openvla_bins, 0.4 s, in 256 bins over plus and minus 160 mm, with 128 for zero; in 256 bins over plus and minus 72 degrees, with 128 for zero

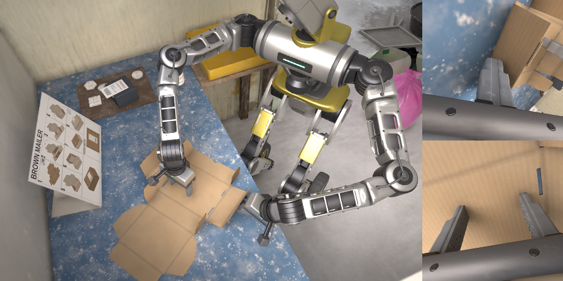R -103 158 1098, 5 61 79, -79 -46 40, 65. L 94 213 1000, -53 17 83, -71 -62 -33, 0. Base. Camera 975, -5 -61 -79

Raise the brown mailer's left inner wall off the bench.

128 128 128 128 128 128 154 88 94 125 107 151 124 0 128 128 128
